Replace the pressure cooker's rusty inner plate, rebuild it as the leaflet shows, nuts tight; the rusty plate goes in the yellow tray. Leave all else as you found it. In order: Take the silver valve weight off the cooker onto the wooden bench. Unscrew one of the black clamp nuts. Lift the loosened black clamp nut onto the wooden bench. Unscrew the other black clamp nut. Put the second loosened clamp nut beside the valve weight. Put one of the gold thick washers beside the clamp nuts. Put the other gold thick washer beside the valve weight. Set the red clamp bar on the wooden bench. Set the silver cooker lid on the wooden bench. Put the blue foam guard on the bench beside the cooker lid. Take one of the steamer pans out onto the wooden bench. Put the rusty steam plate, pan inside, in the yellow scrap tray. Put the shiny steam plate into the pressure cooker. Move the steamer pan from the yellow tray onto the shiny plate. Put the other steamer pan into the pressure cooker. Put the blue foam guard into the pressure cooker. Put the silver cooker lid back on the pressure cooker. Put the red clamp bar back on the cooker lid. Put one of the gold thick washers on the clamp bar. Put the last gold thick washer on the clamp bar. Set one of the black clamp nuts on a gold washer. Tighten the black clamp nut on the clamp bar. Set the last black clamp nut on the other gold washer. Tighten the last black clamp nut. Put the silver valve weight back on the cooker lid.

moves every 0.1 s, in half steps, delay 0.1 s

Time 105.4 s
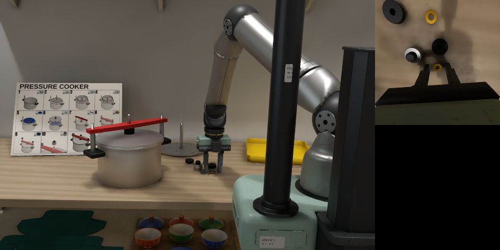C514 R523629589499600500598501518037e536502531

R490412499500482500500e506452462
R481404496499474499500e507450457
R469400493499466499500
R463402493500460500500
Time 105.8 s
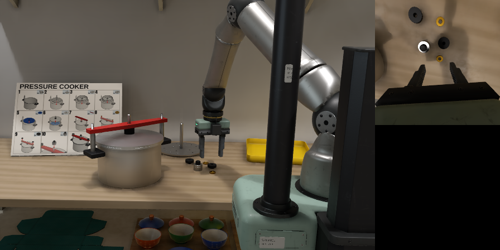C514 R521612588499600500595501531058e538492523

R450410492500456500500
R439416489500452500500
R430424487500446500500
R426430486500444500500
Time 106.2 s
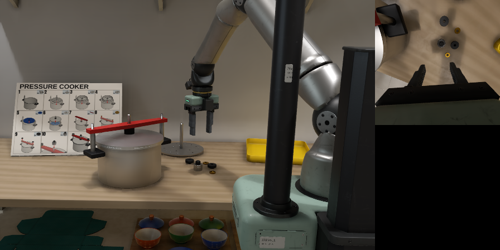C514 R510591586499600500579500561058e540484516

R419438484500440500500
R412444483500438500500
R407454482500436500500
R405462482500432500500
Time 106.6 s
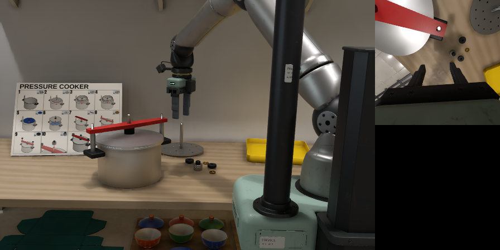C514 R492577582500600500544500590058e539483513

R402470482500430500500e462530506
R400476481500428500500
R396488479500422500500
R402500482500420500500
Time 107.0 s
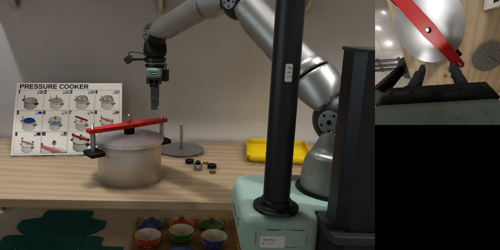C514 R470569578500600500492500600058e531489515

R423514486501428501500
R449522490501440501500
R477516495500464500500
R493508499
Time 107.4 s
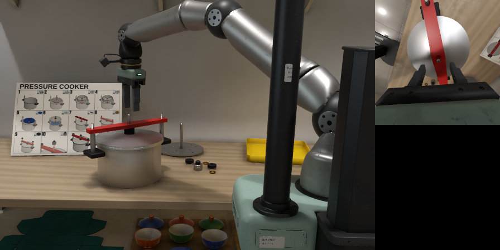C514 R454571575500600500441500581058e523501518

hold
hold
R500528500
R500554500
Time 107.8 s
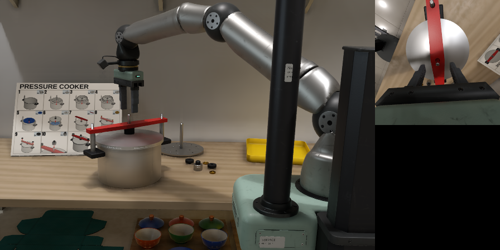C514 R453572575501600500437500577058e522502518

R500560500
R500550500
R500528500
R500512500
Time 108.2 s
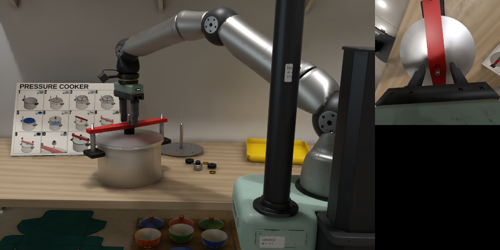C514 R453584575500600500437500578058e521505520

hold
hold
R500500500500500500460
R500500500500500500460
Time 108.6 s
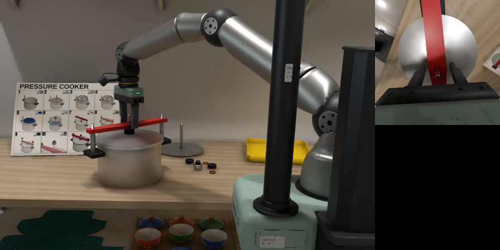C514 R453586575500600500437500578058e521505520

R500500500500500500460
hold
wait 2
R500482500
R500464500
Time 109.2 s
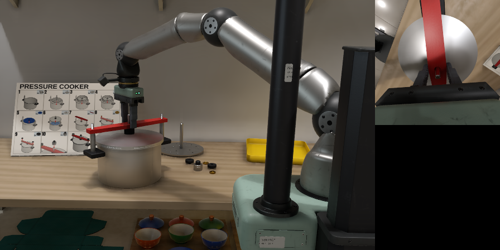C514 R453585575501600500437500578041e521505520

R500454500
R500452500
R501448501500502500500
R507444498500504500500
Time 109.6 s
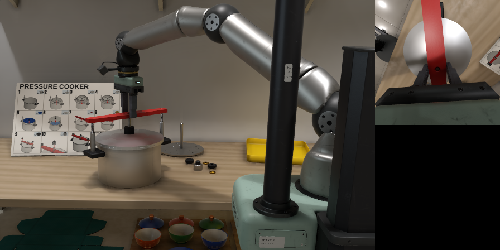C514 R453576575500600500437500578041e522503519

R529452492500510500500
R556464484500514500500
R583484479499518501500
R595506474499518501500e560422463
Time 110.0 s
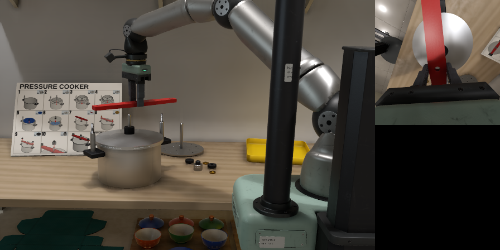C514 R461567572500600500444500583041e528494516

R601522471500518500500
R599528470501516499500
R600534473500516497500
R598538474499516499500
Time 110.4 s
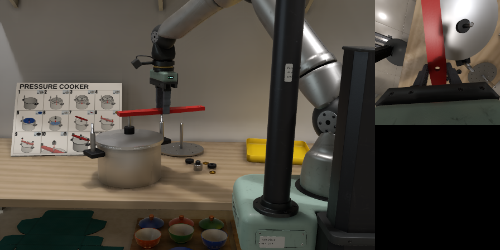C514 R483572566500600501455499589041e541478508

R595540474499514499500
R594540473500514500500
R594544473500514500500
R594544473499514499500
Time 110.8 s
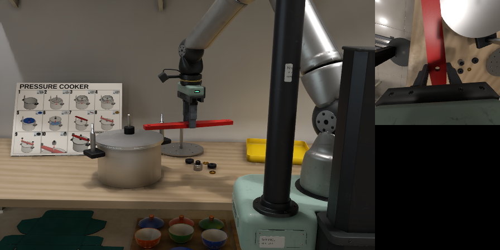C514 R505582560499600500466499594041e550471504

R593546474499514499500
R593548474500514500500
R591548476500514500500
R591548476500512500500e517498502
